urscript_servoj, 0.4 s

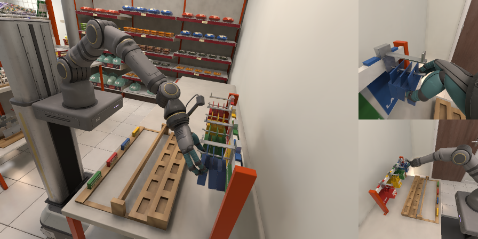R joints 17 46 -4 74 111 -22 -36, 668 -273 1000, 70 0 -71, 0 -100 0, 45, tips 12 11 104, 18 68 105, 3 69 105. Torso joints 575. Base. Camera 650 -632 1313, -15 86 -48, 97 23 11
servoj([0.3036, 0.8029, -0.0641, 1.3001, 1.9403, -0.3764, -0.6201])
rq_move(112)
set_thumb([0.012, 0.011, 0.104])
set_index([0.018, 0.068, 0.105])
set_middle([0.003, 0.069, 0.105])
set_torso([0.575])
set_base([0.000, 0.000, 0.0000])

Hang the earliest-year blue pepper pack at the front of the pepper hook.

servoj([0.3099, 0.8237, -0.0481, 1.2656, 1.9546, -0.3920, -0.6433])
rq_move(160)
set_thumb([0.014, 0.022, 0.103])
set_index([0.018, 0.060, 0.104])
set_middle([0.003, 0.064, 0.104])
set_base([0.000, 0.000, -0.0004])
